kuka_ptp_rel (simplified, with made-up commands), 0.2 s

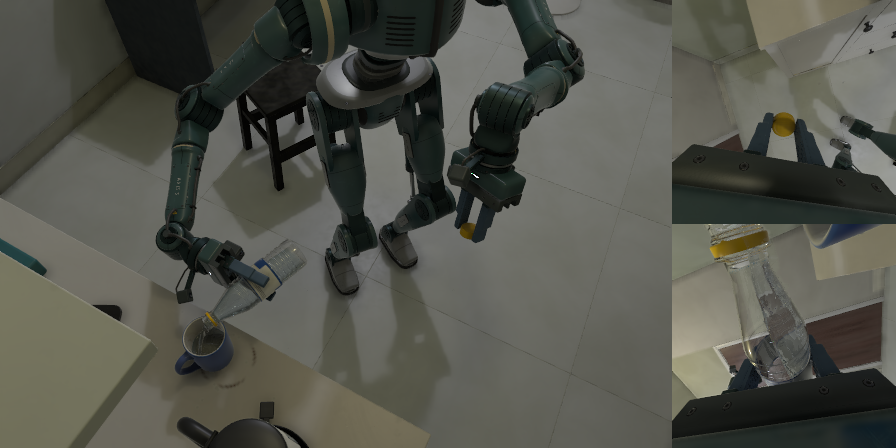R joints -24 46 27 80 -31 62 -8, 407 -484 942, 82 57 3, -3 8 -100, 56. L joints 80 -15 -55 60 -128 98 158, 529 -153 1086, 26 -22 -94, -96 -12 -24, 30. Torso joints 424. Camera 840 -540 1787, -49 23 -84, 44 90 -1

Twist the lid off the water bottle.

R: PTP_REL {A1 -0.30, A2 0.10, A3 0.10, A4 0.45, A5 0.16, A6 -0.32, A7 0.68}
R: GRIP(50.9)
L: GRIP(0.2)
